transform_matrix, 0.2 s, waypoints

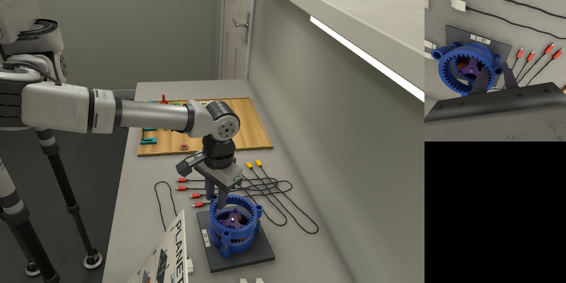R 668 -289 90, -1 0 -100, -60 80 0, 30. Base. Camera 587 -802 641, 11 80 -59, 99 -12 2
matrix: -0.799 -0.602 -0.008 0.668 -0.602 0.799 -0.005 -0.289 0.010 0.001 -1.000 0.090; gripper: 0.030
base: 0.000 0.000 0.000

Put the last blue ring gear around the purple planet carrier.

matrix: -0.795 -0.607 0.002 0.668 -0.607 0.795 -0.003 -0.289 0.001 -0.003 -1.000 0.081; gripper: 0.000
